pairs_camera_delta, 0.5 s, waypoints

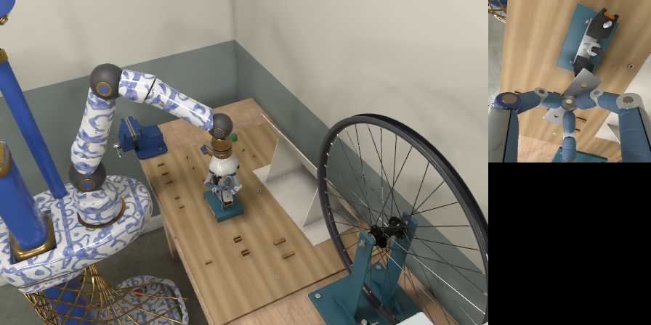R -58 85 1377, 4 76 65, 96 -22 19, 21, tips 0 -19 132, 15 9 132, -16 9 133. Base. Camera 1140, -4 -75 -66

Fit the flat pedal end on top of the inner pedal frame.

position x=-6 y=-57 z=+41 rotation rx=+0.1 ry=-6.8 rz=-5.6 grip=-14 thumb thumb_x=+0 thumb_y=+7 thumb_z=-4 index index_x=-7 index_y=-6 index_z=-5 middle middle_x=+10 middle_y=-5 middle_z=-6 | base forward=+0 left=+0 turn_left=+0.0
